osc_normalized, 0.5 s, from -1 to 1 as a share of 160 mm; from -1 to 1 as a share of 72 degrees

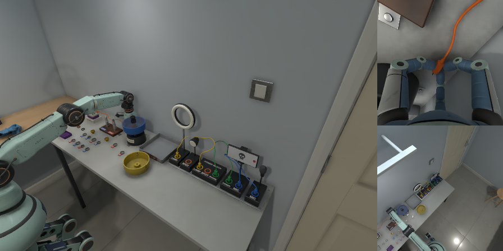R 691 -4 7, 8 0 -100, 100 1 8, 16, tips 0 -18 132, 13 8 130, -13 8 131. Base. Camera -77 -1017 818, 68 49 -54, 57 -82 -1

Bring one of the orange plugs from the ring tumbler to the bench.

[-0.001, 0.023, 0.234, 0.000, 0.000, 0.000, 0.99, 0.000, 0.000, 0.000, 0.000, 0.000, 0.000, 0.000, 0.000, 0.000, 0.000, 0.000, 0.000]
